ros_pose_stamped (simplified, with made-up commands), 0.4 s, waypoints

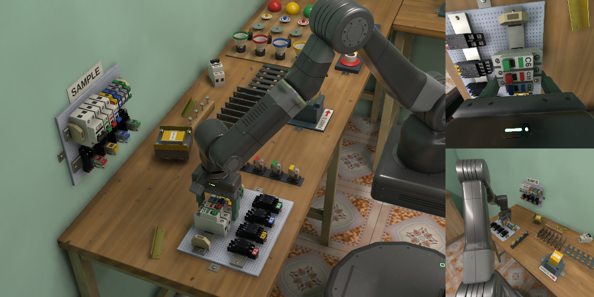R 496 393 42, 0 0 -100, 100 -1 0, 79. Base. Camera 48 1303 1058, 33 -70 -63, -92 -40 -3
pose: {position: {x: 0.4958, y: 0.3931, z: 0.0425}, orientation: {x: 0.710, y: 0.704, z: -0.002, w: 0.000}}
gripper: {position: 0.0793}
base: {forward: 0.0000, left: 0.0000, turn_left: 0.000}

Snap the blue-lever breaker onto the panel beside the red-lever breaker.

pose: {position: {x: 0.4957, y: 0.3933, z: 0.0435}, orientation: {x: 0.707, y: 0.707, z: -0.004, w: 0.005}}
gripper: {position: 0.0943}
base: {forward: 0.0000, left: 0.0001, turn_left: 0.000}
